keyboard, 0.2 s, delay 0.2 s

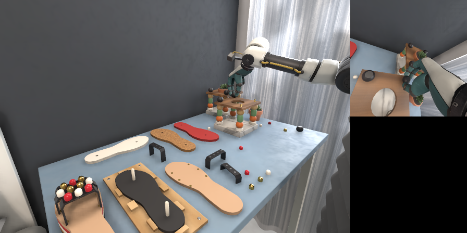R 273 197 856, -1 100 0, -28 0 96, 17, tips 16 31 123, 24 63 125, 5 63 125, -10 41 58, -21 41 53. Base. Camera 346, -1 33 94, 100 4 0

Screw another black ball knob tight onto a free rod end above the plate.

> a1 f1 e24 x14 thumb 0 2 -1
